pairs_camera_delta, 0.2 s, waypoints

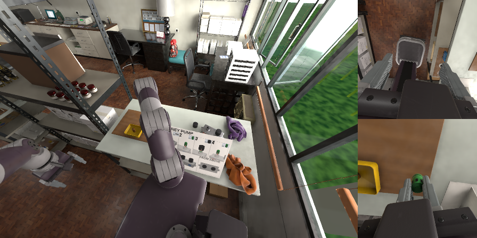R -190 39 936, 0 62 78, 100 -5 4, 22. L -471 236 528, 0 62 78, 36 -73 58, 94. Base. Head -69 52. Camera 874, 0 -62 -79

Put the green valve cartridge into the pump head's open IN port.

R: position x=+28 y=-34 z=+28 rotation rx=-0.2 ry=+1.2 rz=+1.0 grip=-22 | L: position x=+0 y=+0 z=+0 rotation rx=+0.0 ry=+0.0 rz=+0.0 | base forward=+0 left=+0 turn_left=+0.0 | head pan=+0.1 tilt=-0.1
